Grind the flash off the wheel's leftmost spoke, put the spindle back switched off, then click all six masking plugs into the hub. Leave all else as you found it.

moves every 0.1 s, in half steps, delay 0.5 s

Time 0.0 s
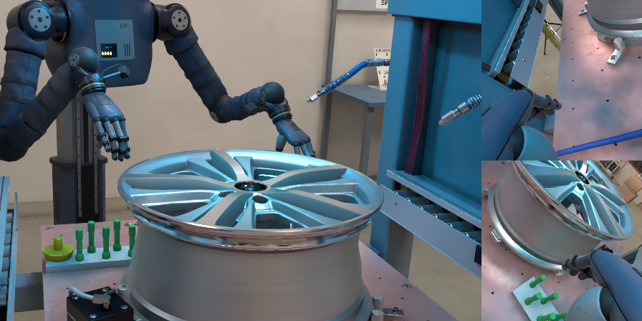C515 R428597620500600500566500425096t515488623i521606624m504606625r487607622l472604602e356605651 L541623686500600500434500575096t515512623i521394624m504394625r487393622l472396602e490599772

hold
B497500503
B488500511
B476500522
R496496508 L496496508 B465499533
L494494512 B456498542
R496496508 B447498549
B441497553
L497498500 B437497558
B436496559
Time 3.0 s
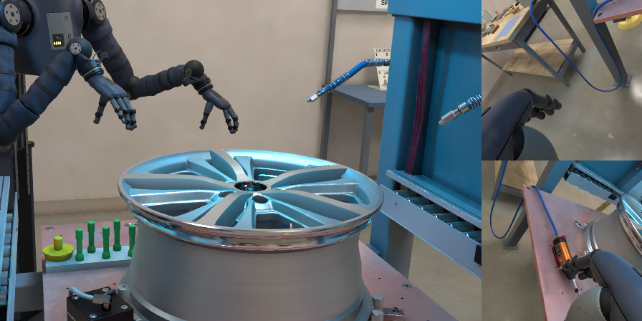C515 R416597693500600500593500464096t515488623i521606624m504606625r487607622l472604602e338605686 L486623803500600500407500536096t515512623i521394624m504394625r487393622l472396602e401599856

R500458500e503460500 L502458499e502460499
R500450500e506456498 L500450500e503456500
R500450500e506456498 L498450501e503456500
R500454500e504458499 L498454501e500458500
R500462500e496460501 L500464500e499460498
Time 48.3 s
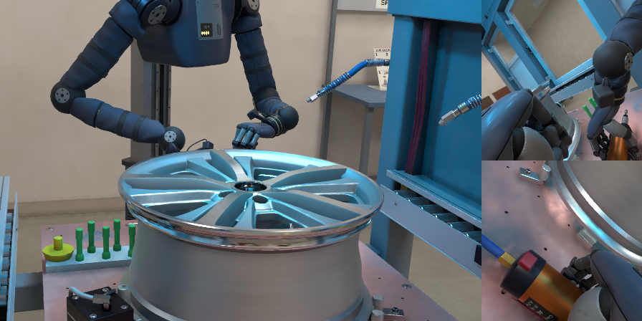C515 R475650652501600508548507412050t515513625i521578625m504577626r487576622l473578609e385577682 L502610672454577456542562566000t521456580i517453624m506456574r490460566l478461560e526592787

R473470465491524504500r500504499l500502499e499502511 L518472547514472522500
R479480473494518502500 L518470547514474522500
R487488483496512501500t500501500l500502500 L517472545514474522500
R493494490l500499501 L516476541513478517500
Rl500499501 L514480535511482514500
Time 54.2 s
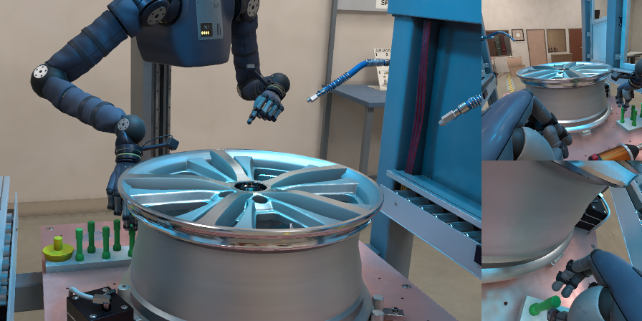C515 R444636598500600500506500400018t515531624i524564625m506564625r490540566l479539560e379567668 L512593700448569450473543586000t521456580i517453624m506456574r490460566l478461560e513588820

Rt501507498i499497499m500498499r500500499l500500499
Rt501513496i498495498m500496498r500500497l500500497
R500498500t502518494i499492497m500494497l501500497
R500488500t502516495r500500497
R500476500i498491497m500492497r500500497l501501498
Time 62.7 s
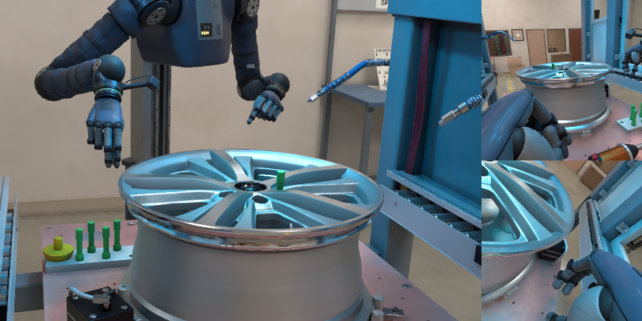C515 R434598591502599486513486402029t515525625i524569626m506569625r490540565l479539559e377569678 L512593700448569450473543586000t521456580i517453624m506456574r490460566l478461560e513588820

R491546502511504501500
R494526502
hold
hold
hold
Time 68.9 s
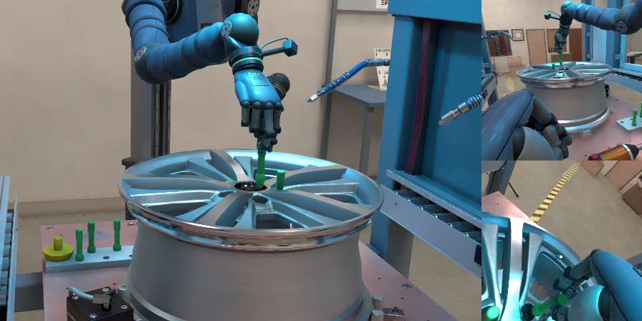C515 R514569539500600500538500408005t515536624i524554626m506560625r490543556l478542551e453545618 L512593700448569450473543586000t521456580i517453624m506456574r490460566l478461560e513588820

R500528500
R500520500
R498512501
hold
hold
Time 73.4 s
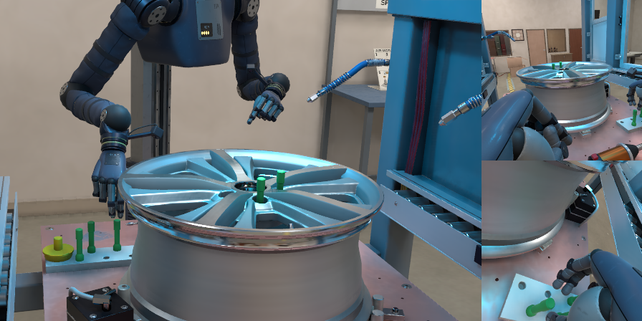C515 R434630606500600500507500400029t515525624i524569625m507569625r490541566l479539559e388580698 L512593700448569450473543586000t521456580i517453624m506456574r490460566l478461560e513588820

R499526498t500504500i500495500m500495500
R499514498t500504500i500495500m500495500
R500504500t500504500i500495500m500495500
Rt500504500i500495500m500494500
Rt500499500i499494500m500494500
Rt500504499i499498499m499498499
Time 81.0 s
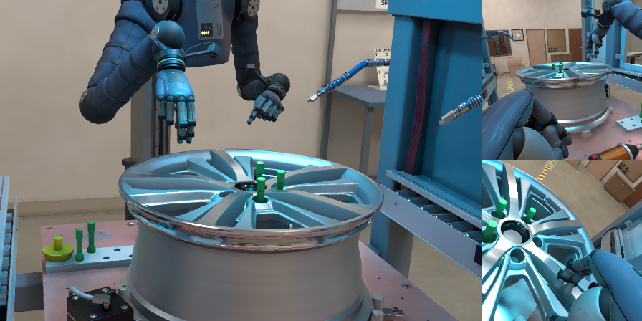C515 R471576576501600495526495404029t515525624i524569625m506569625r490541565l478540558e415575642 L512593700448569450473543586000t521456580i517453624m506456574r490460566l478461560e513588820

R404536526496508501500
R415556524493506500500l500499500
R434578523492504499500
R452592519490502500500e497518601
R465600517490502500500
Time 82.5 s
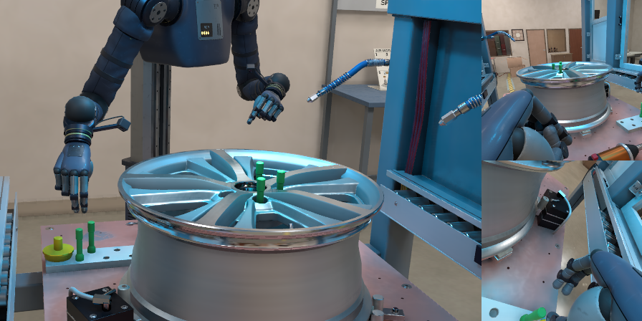C515 R416623589501600496508495400029t515525624i524569625m506569625r490540566l479539559e399587694 L512593700448569450473543586000t521456580i517453624m506456574r490460566l478461560e513588820

hold
R500516500t500503500i500496500m500496500
R499534498m500495500
R499536498i500495500m500495500
R502526499t500503501i500495500m500495500e494498499
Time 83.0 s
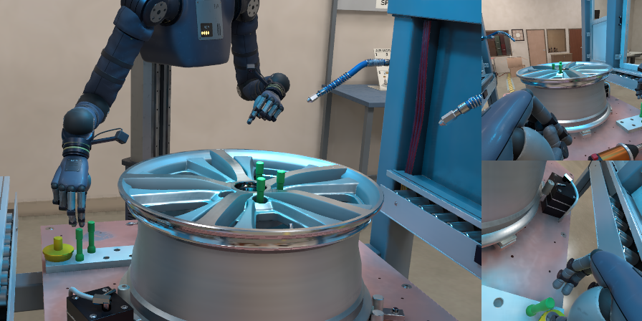C515 R415630590500600500506500400029t515525624i524569625m506569625r490540566l479539559e400588692 L512593700448569450473543586000t521456580i517453624m506456574r490460566l478461560e513588820

R502514499i500495500m500495500e492496499
Rt500504500i500495500m500495500
Rt500505500i500495500m500495500
Rt500505500i500495500m500495500
Rt499500500i500495500m500499500
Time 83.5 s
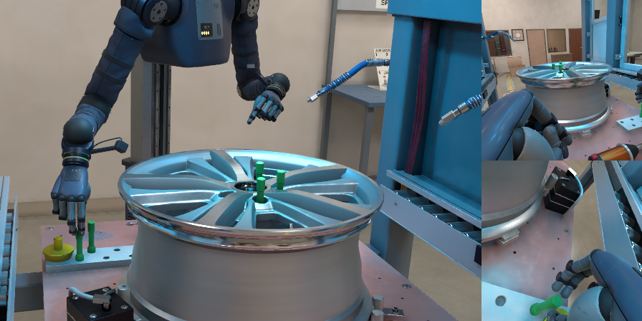C515 R416636589500600500506500400020t515528624i524563625m506563625r490540566l479539559e401588692 L512593700448569450473543586000t521456580i517453624m506456574r490460566l478461560e513588820

Ri499494500
Rt500507498i499498499m500497498
R498498501t502514496i499498498m500494497r500500498l500501498
R498488501t502516496i499497498r500500497l501500497e490494500
R500476500t502513497i499495498m499494498r500500497l501500497e480490497
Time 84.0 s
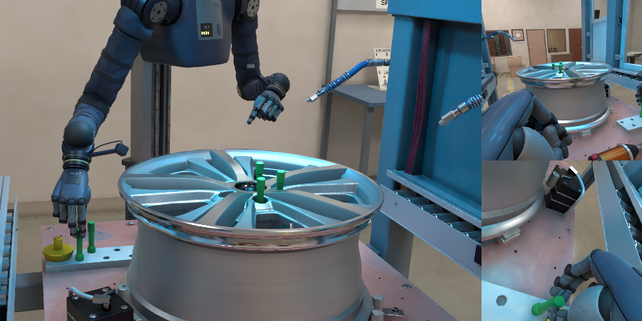C515 R415637589500600500506500400010t515532625i524557626m507557626r490540566l479539559e400588692 L512593700448569450473543586000t521456580i517453624m506456574r490460566l478461560e513588820

R500458500r500500497l501501497e479488496
R498440501498500501500i498494498m499493497r500500497l501500498
R500416503492504503500r500500497l500500498
R498398507486510505500t500511497r500500497l500500498
R497390510479516506500t500512496l500500498
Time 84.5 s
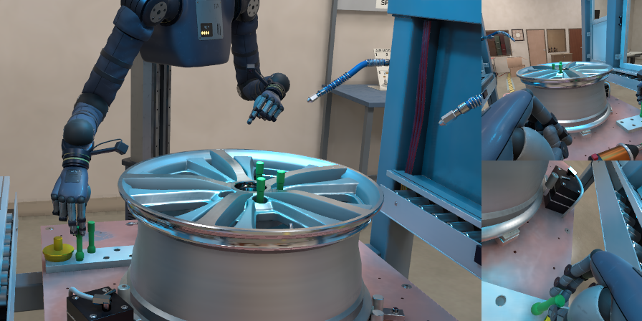C515 R415635589500600500506500400008t515534624i524556626m507557625r490540564l479539557e400587692 L512593700448569450473543586000t521456580i517453624m506456574r490460566l478461560e513588820

R500390507474518509500t501514495i499493497m500493497r500501498l500501498e500502513
R514394499477512513500t501515495i499492497m500492497r500501498e496500488
R529398488483506513500t501516495m500491496l500501499e500500457
R541402478491500514500r499501499l500501499e502496428
R549406472497496515500m499491496e501488403
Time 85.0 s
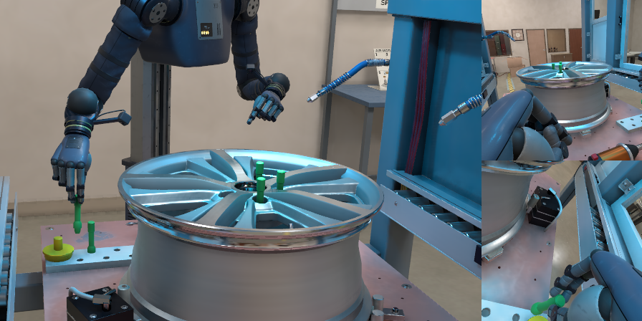C515 R415614590497600492501492400008t515534625i523556626m506557625r490540559l479540553e396585693 L512593700448569450473543586000t521456580i517453624m506456574r490460566l478461560e513588820

R555408470497494515500e504482391
R560412469498494514500r500502499e504470384
R569420465500494513500e503456379
R576434457500492510500e514450381
R582452452507486502500
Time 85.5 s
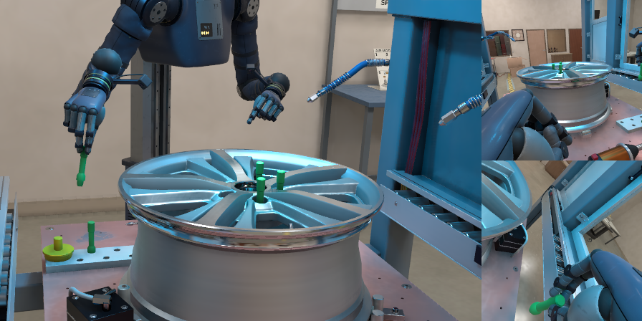C515 R423583586484596476497475403007t515534624i524556625m507557626r490541557l478541551e396584681 L512593700448569450473543586000t521456580i517453624m506456574r490460566l478461560e513588820

R588468447515482493500
R591484445517480489500
R594494445516480488500
R596500444513482487500
R596500444513482487500
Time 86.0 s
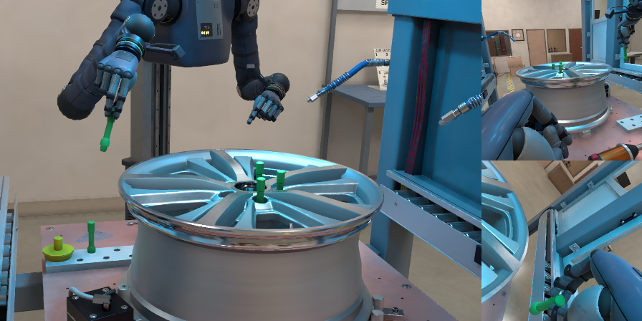C515 R439564577476593474506474404007t515534624i524556625m506556626r490543556l478541551e399576655 L512593700448569450473543586000t521456580i517453624m506456574r490460566l478461560e513588820

R596500444516480488500
R597500443515480486500
R597502443515482486500
R594506445513482487500
R581522458508486491500
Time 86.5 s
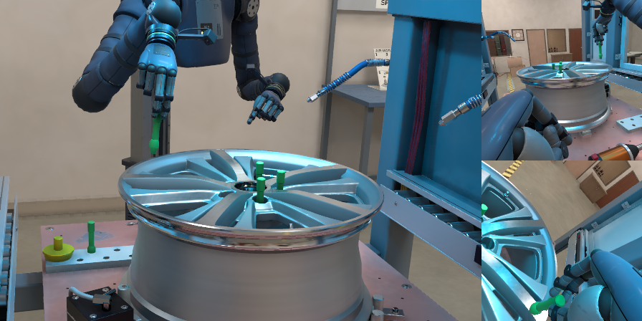C515 R468561561488598487522490403007t515534624i524556625m506556626r490543556l478541551e417564631 L512593700448569450473543586000t521456580i517453624m506456574r490460566l478461560e513588820

R562538470505492494500
R542538483
R524530492498498497500
R512518499
hold
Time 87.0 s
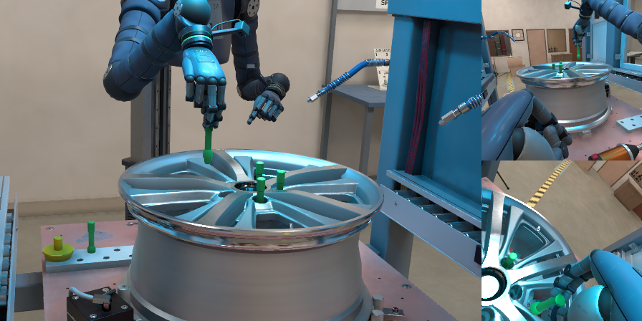C515 R490562548498600499536500407007t515534624i524556625m506556626r490543556l478541551e435556622 L512593700448569450473543586000t521456580i517453624m506456574r490460566l478461560e513588820

hold
R502522499498500501500
R502544496498500504500
R500556497499500506500
R500554500
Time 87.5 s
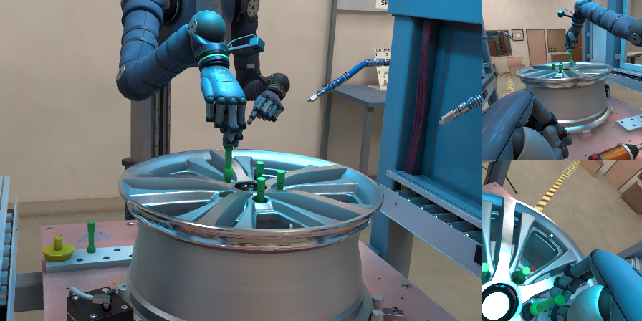C515 R498569545499600500538500408007t515534624i524556625m506556626r490543556l478541551e442556622 L512593700448569450473543586000t521456580i517453624m506456574r490460566l478461560e513588820

R500548500
R500536500
R498526501
R498520501
R500512500
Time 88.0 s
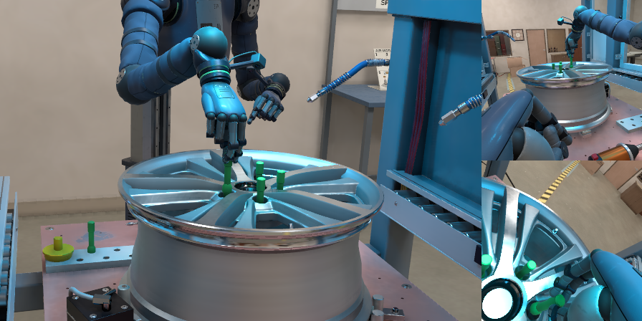C515 R498580544497600499538500408007t515534625i524556625m506556626r490543556l478541551e442559624 L512593700448569450473543586000t521456580i517453624m506456574r490460566l478461560e513588820

hold
hold
R501500502t500512496i498494498m500493497
Rt500504499i499498499m500498499
R500498500t500499500i500501500m500501500
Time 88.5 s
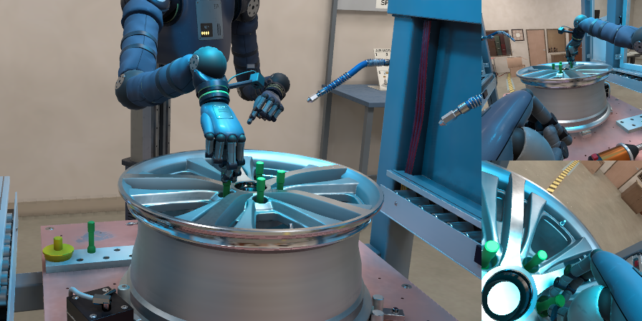C515 R498587544497600499538500408007t515534625i524556625m506556626r490543556l478541551e441562626 L512593700448569450473543586000t521456580i517453624m506456574r490460566l478461560e513588820

R500492500t500498500i500502500m500502500
R500470500t500497500i500503500m500503500
R495448504t500496500i500504500m500504500
R467444520499504498500t500492500i500511500m500511500r500498503l500500503
R439454539499508498500t500494500m500509500r500497504l500499503
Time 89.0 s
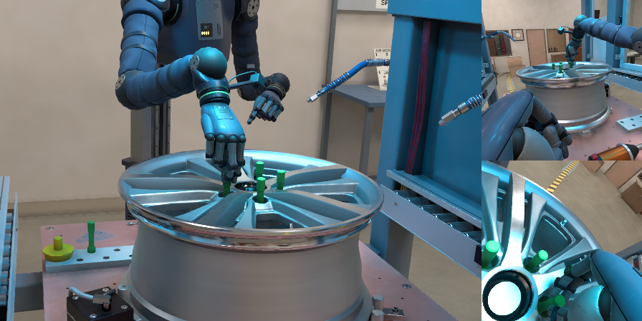C515 R498587544497600499538500408009t515533625i524557625m506557626r490543556l478541551e441562626 L512593700448569450473543586000t521456580i517453624m506456574r490460566l478461560e513588820

R417476553499508498500r500498506l501498506
R405494557499510498500i500502500
R402504560499510498500r500500502l500500503
R405506560499510498500r500500502l500500502
R406506562499512498500t500501500r500500502l500500502
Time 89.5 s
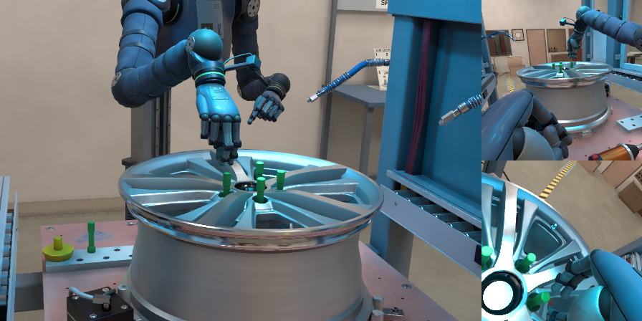C515 R492576549498600498536499407027t515525625i524567625m506568626r490541559l478541553e435561626 L513593700448569450473543586000t521456580i517453624m506456574r490460566l478461560e513588820

R406506562500512500500r500500502
R405506563500510500500r500500502
R403508561499510498500
R406512562499512498500
R409520562498512501500
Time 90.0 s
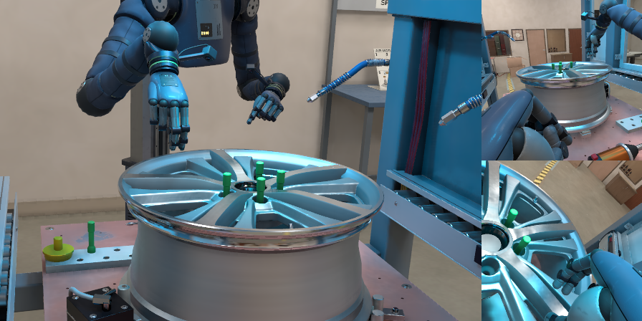C515 R469575562500600496528496404030t515524625i524569625m506569626r490540564l478539558e416569635 L512593700448569450473543586000t521456580i517453624m506456574r490460566l478461560e513588820

R419538565497510500500
R429556565494506499500
R443574561493504500500
R458586557490502500500
R468596550490500500500e491500630
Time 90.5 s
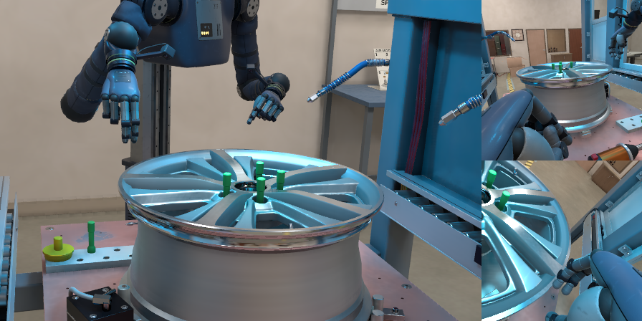C515 R443577579501600493517493402029t515525625i524569625m506569626r490540566l478539559e401578655 L512593700448569450473543586000t521456580i517453624m506456574r490460566l478461560e513588820

R473602541493500500500e466474607
R475604529503504500500e448460557
R477604520516508501500e459470516
R482594509520508500500
R485580504518506501500
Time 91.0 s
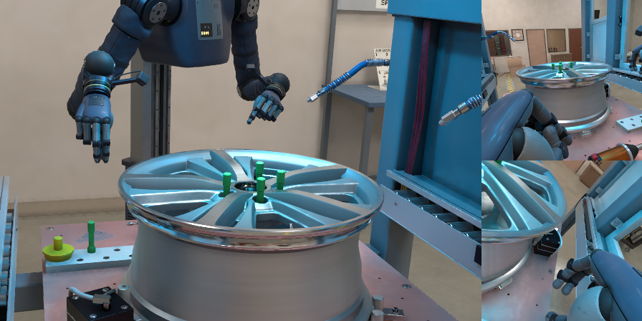C515 R426599596502599485513485402029t515525625i524569625m506569626r490540566l478539559e395585695 L512593700448569450473543586000t521456580i517453624m506456574r490460566l478461560e513588820

R491556502511504501500
R496534501507504502500
R497516502
hold
hold
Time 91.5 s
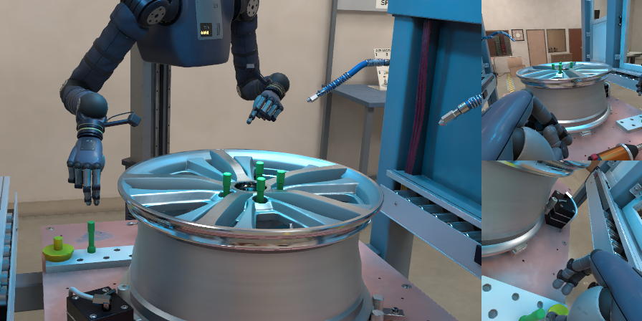C515 R421623601501600495508495400029t515525625i524569625m506569626r490540566l478539559e388579702 L512593700448569450473543586000t521456580i517453624m506456574r490460566l478461560e513588820

hold
R500518500t500505500i500495500m500495500
R502534499t500506500m500494500
R500534497t500506500i500494500m500494500e499502496
R499526498t500505500i500494500m500494500e492496493
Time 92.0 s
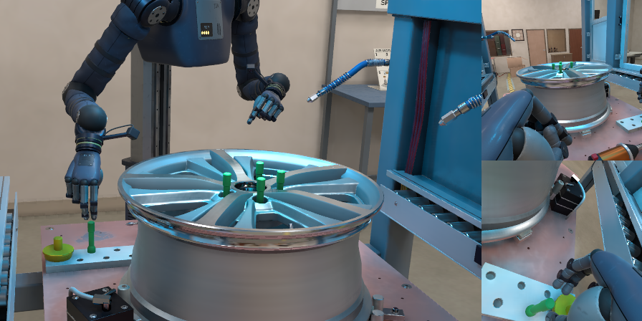C515 R419630601499600500506500400029t515525625i524569625m506569626r490540566l478539559e389581701 L512593700448569450473543586000t521456580i517453624m506456574r490460566l478461560e513588820

R497514500t500505500i500494500m500494500
R500504500t500505500i499494500m500494500
Ri499494500m500493500
Rt500503499i500498500m500498499
Rt500510497i499497498m500496497r500500499
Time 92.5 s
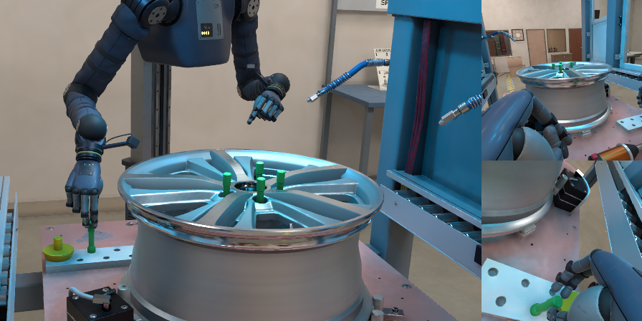C515 R420636601499600500506500400017t515531625i524563626m506563626r490540566l478539559e390581700 L512593700448569450473543586000t521456580i517453624m506456574r490460566l478461560e513588820

Rt501516494i499495497m499494496r500500497l500500497
Rt501519494i498493497m499492496l501500497
R500498500t501517494i499492497r500500497
R500488500m500491496r500500497l501501498e488492497
R500476500l501500498e478484494
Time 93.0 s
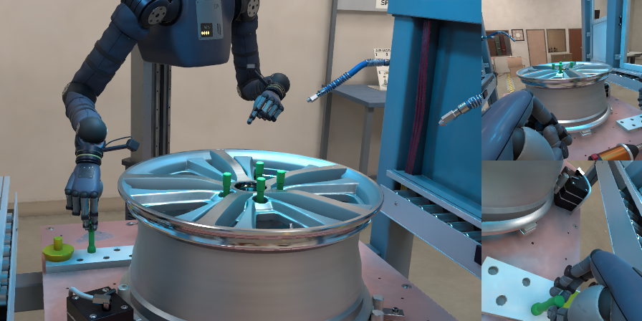C515 R419637601499600500506500400010t515533625i524557626m507558626r490540566l478539559e389581700 L512593700448569450473543586000t521456580i517453624m506456574r490460566l478461560e513588820

R500460500r500500497l500500498
R498444501l500500498
R498422504496504501500r500501497l500500498
R496404505488508504500
R498394507479514506500r500501498l500501498
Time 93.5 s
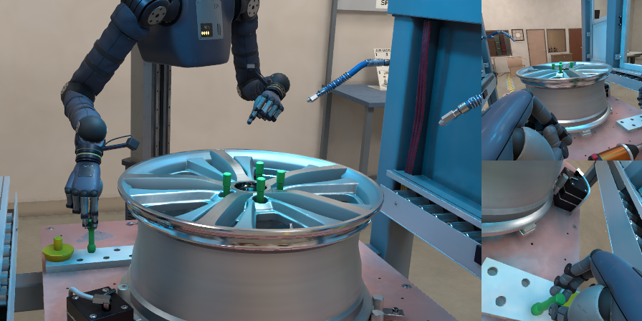C515 R420634601499600500506500400007t515536624i525557625m507558626r490540561l479540555e387579699 L512593700448569450473543586000t521456580i517453624m506456574r490460566l478461560e513588820

R499394506474516509500e501500517
R509398496476514511500e499500488
R520402480481510512500r499501499l500501499
R533406464490502513500
R542412456495496514500
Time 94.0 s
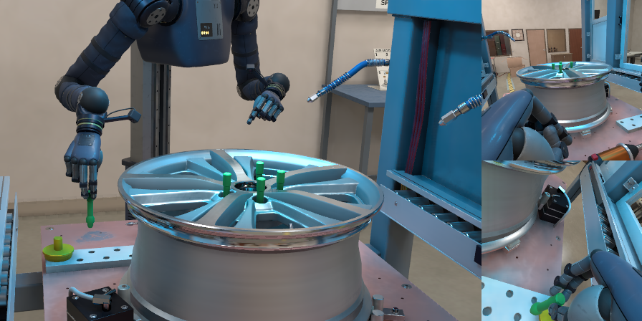C515 R419612601497600491500491400007t515536624i525557625m507558626r490541557l479540552e385577702 L512593700448569450473543586000t521456580i517453624m506456574r490460566l478461560e513588820

R545416450498496514500r500502499
R548418451498496514500e506476367
R554422451497496512500e502456365
R562428453497494512500e513450369
R572440452503490508500e532454380
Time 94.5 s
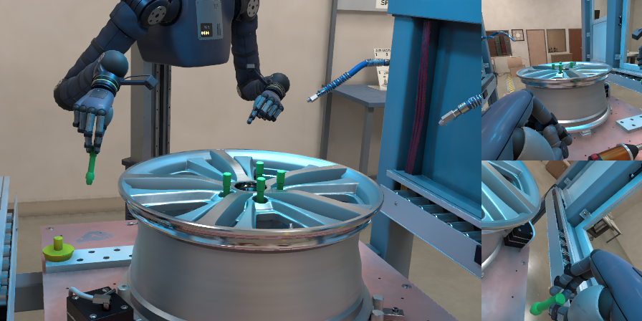C515 R425585595485596476497475403007t515536624i525557625m507558626r490542556l478542551e386578687 L512593700448569450473543586000t521456580i517453624m506456574r490460566l478461560e513588820

R583454454510484500500e544456396
R591470458512482493500e547460414
R595484463514480489500
R597494466517478487500
R600498466517478487500
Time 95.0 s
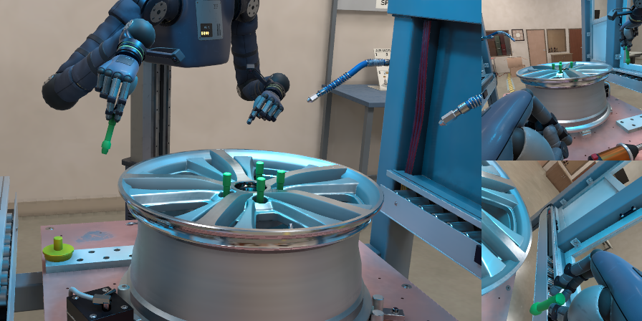C515 R438567583476593473504473404007t515536624i525557625m507558626r490543555l478542551e388571658 L512593700448569450473543586000t521456580i517453624m506456574r490460566l478461560e513588820

R603500467517478487500
R603500467517478487500
R603504467516478485500
R600508469516480485500
R583522474511486489500
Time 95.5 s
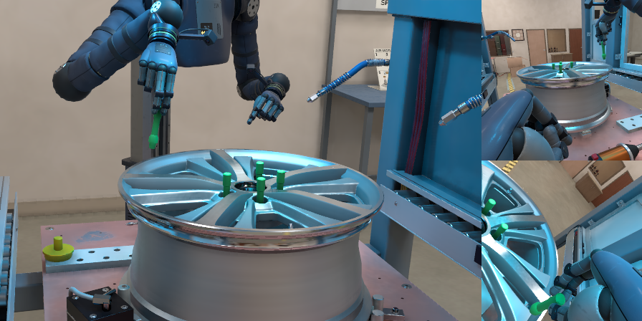C515 R467561572487598485521488403007t515536624i525557625m507558626r490543555l478542551e405559631 L512593700448569450473543586000t521456580i517453624m506456574r490460566l478461560e513588820

R563536480505492494500
R540538490502496496500
R522530496
R509516498
hold
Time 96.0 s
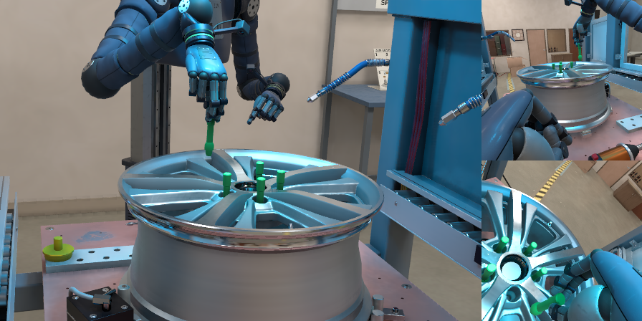C515 R493563564498600499536500407007t515536624i525557625m507558626r490543555l478542551e425555623 L512593700448569450473543586000t521456580i517453624m506456574r490460566l478461560e513588820

hold
hold
R501522502496498498500
R500544500493498500500t502515495
R498554501496500501500
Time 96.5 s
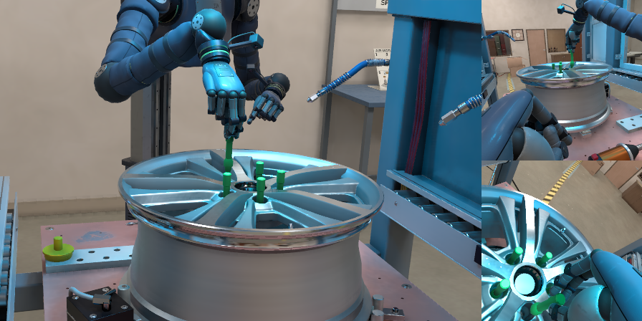C515 R498569562499600500538500408007t515536624i525557625m507558626r490543555l478542551e429557624 L512593700448569450473543586000t521456580i517453624m506456574r490460566l478461560e513588820

R500554500
R500548500
R500536500
R500526500
R500520500
R498512501
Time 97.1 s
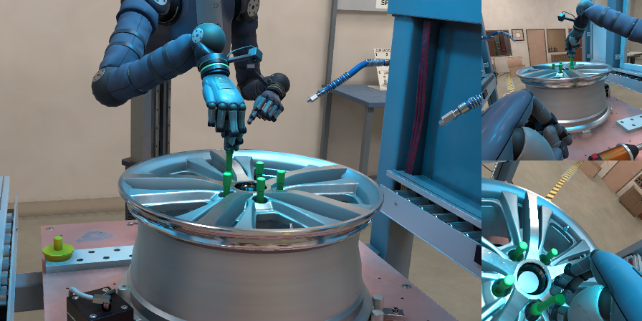C515 R498577562500600497539497408007t516536624i525557625m507558626r490543555l478542551e427561626 L512593700448569450473543586000t521456580i517453624m506456574r490460566l478461560e513588820

hold
hold
hold
Rt501508498i499496499m499495498
Rt500499500i500499500m500499500
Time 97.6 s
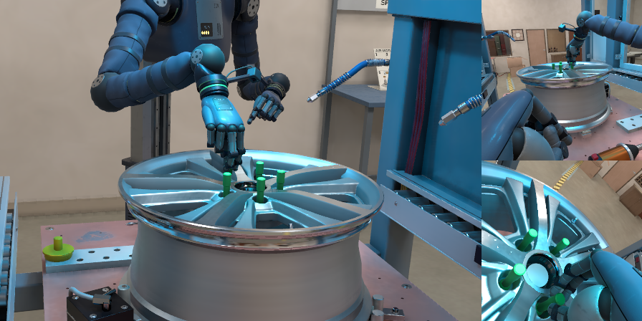C515 R498586562500600497539497408007t516536624i525557625m507558626r490543555l478542551e426564629 L512593700448569450473543586000t521456580i517453624m506456574r490460566l478461560e513588820

R500498500t500499500i500502500m500502500
R500492500t500498500i500503500m500503500
R500472500t500497500i500504500m500504500
R496450501t500493500i500508500m500508500r500499502l500499501
R467444510500504500500t500491500i499509500m500510500r500496504l501497503
R435454520499508498500t499493500r500499505l501498505
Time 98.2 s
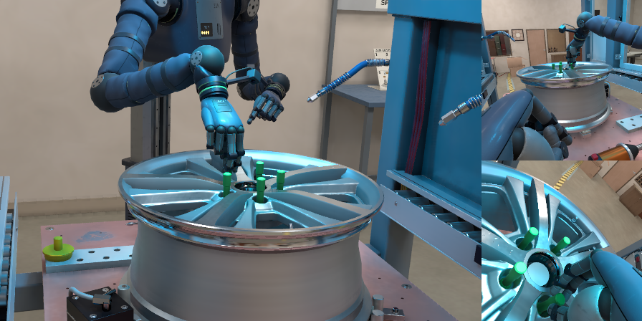C515 R498587562500600497539497408008t516535625i525558625m506558626r490543555l478542551e426565629 L512593700448569450473543586000t521456580i517453624m506456574r490460566l478461560e513588820

R409476527499508498500m500503499r500499503
R396494529498510501500r500501505l500500502
R392504530500510500500l500500502
R395506530500510500500
R396506532500510500500r500500502l500500502
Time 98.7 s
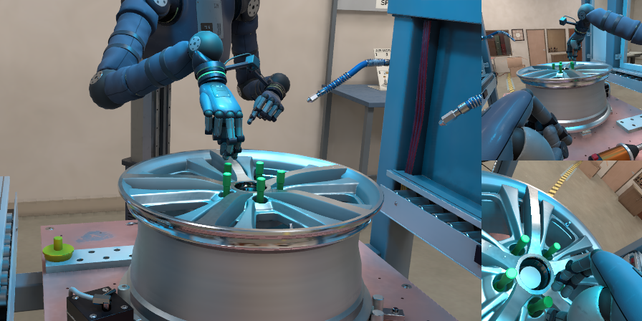C515 R494577563500600497537497407027t516526625i524568625m506569626r490541558l478540553e420562628 L513593700448569450473543586000t521456580i517453624m506456574r490460566l478461560e513588820

R395506530500512500500
R393506531500512500500r500499501l501500502
R393506531498512501500r500499501
R393510531498510501500
R393516531500510500500
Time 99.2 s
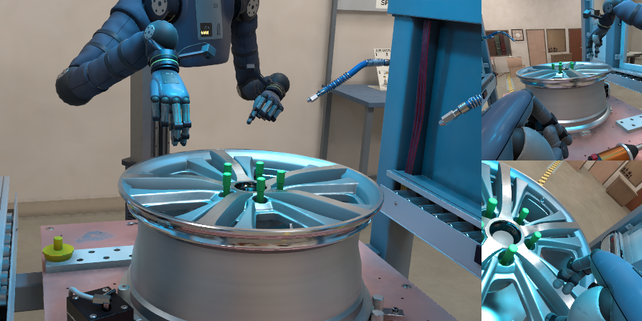C515 R466575571501600495528495404031t515523625i524570625m506570625r490541564l478539557e398565641 L512593700448569450473543586000t521456580i517453624m506456574r490460566l478461560e513588820

R399530532498510501500
R407546533496508501500
R420564534493506500500
R430578534492502499500
R442588529492500499500
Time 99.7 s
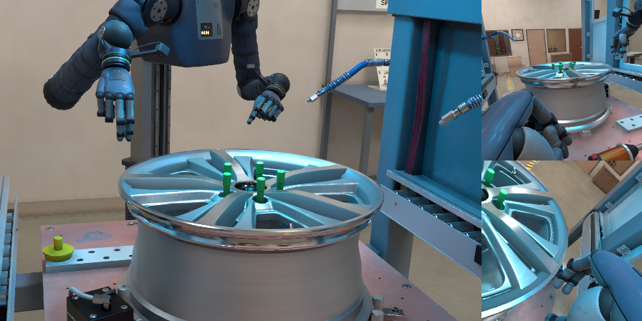C515 R440577578501600493519493402031t515523625i524570625m506570625r490540566l479539559e389570657 L512593700448569450473543586000t521456580i517453624m506456574r490460566l478461560e513588820

R452594526492500499500
R460598520498502501500
R467602516504504502500
R474604509511506501500
R482604506516508501500
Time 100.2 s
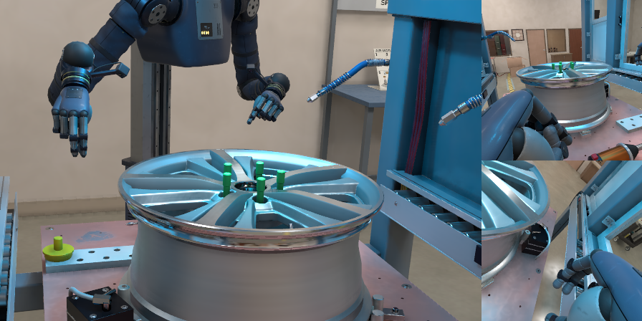C515 R414593587502599488513487402031t515523625i524570625m506570625r490540566l479539559e385578689 L512593700448569450473543586000t521456580i517453624m506456574r490460566l478461560e513588820

R487592503514506502500
R490576503511504501500
R493552500508504501500
R496534501506504501500
R497516500
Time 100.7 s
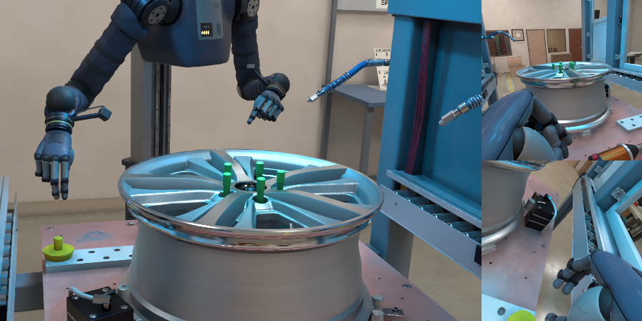C515 R405618591501599490511489401031t515523625i524570625m506570625r490540566l479539559e389581698 L512593700448569450473543586000t521456580i517453624m506456574r490460566l478461560e513588820

R498504501501500502500
hold
hold
R502518499t500506499i500495500m500496500
R502534499t500507499
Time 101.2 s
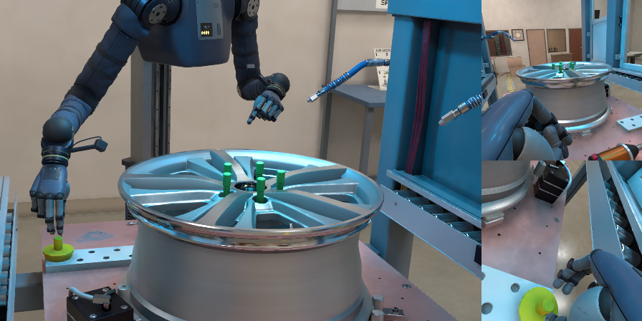C515 R402636592500600500506500400031t515523625i524570625m506570625r490540566l479539559e392583695 L512593700448569450473543586000t521456580i517453624m506456574r490460566l478461560e513588820

R500536500t500506500i500494500m500496500
R500526500t500504500i500494500m500495500
R500514500t500503500i500494500
R500504500t500504500i500494500m500495500
Rt500499500i500499500m500495500
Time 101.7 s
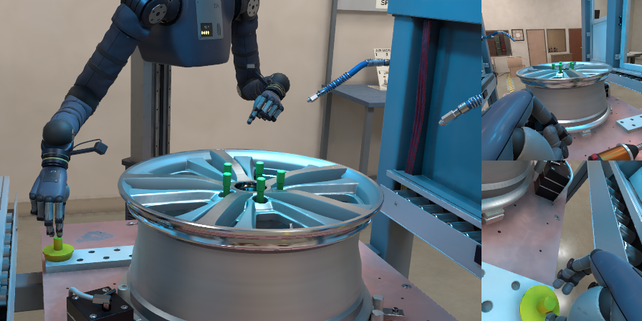C515 R402638592500600500506500400029t515524625i524569625m506569625r490540566l479539559e393583695 L512593700448569450473543586000t521456580i517453624m506456574r490460566l478461560e513588820

Rt500499500m500495500
Rt501506498i499495498m500498499
Rt501513497i499493498m500498498r500500497l500500498
hold
R500498500t501512496m500497498r500500497l501500497
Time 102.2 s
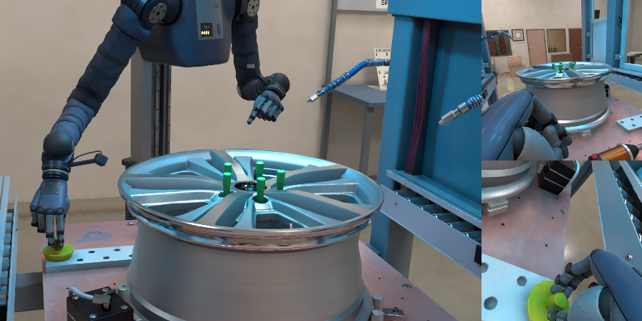C515 R402644592500600500506500400015t515531625i524560626m506562625r490540566l479539559e394584694 L512593700448569450473543586000t521456580i517453624m506456574r490460566l478461560e513588820

R500488500t501511497i498494498m499496498r500500497
R500476500i498493498m499495498r500500497l501501498
R500460500r500500497l500500498
R500444500
R498426501494504502500t501512496i499492497r500501497l500500498
